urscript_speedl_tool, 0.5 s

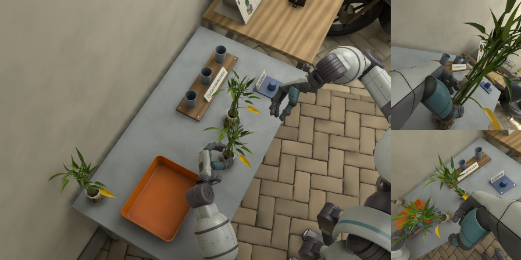R 338 1271 697, -41 55 -73, -37 63 68, 32, tips 21 32 153, 30 84 155, 6 85 154. L 147 1481 616, 73 49 48, 55 0 -84, 40, tips 21 -28 153, 34 -88 155, 9 -88 154. Base. Camera 1598, 1 90 44, 100 -2 0

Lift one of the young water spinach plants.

speedl(in_tool([0.000, 0.000, 0.000, 0.00, 0.00, 0.00]), a=5) # right
rq_move(186) # right
set_thumb([0.000, 0.000, 0.000]) # right
set_index([0.000, 0.000, 0.000]) # right
set_middle([0.000, 0.000, 0.000]) # right
speedl(in_tool([0.009, 0.000, 0.017, 0.00, 0.00, 0.00]), a=5) # left
rq_move(207) # left
set_thumb([0.000, -0.007, 0.000]) # left
set_index([0.000, 0.015, 0.000]) # left
set_middle([0.000, 0.015, 0.000]) # left
set_base([0.000, 0.000, 0.000])
